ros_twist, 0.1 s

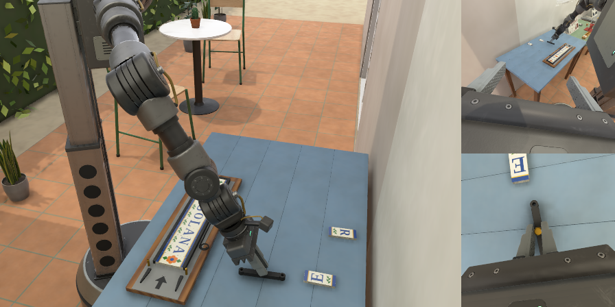R 338 -766 35, 46 -19 -87, -39 -92 0, 13. L 340 257 495, 16 -93 -33, -98 -11 -17, 110. Camera 102 -1443 798, 19 83 -53, 97 -23 0

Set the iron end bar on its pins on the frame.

right_twist: {linear: {x: -0.088, y: 0.023, z: 0.119}, angular: {x: -0.01, y: 0.01, z: -0.05}}
right_gripper: {position: 0.007}
left_twist: {linear: {x: 0.000, y: 0.000, z: 0.000}, angular: {x: 0.00, y: 0.00, z: 0.00}}
left_gripper: {position: 0.110}
